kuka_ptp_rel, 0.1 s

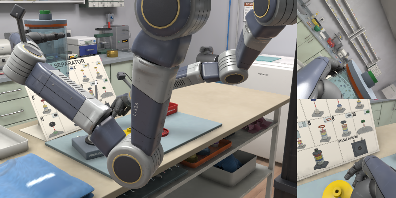R joints 29 49 -77 47 18 -23 94, 710 -170 68, 37 52 -77, 81 -59 0, 25, tips 15 19 124, 15 74 126, 7 43 74, -10 41 66, -21 39 60. L joints 16 18 6 103 73 -58 38, 560 174 426, 34 -93 12, -94 -34 0, 94, tips 15 7 124, 20 -101 126, 4 -102 126, -13 -102 122, -28 -103 103. Torso joints 736. Base. Camera -280 663 515, 65 -70 -28, -73 -68 0

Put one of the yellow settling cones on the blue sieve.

L: GRIP(79.3)
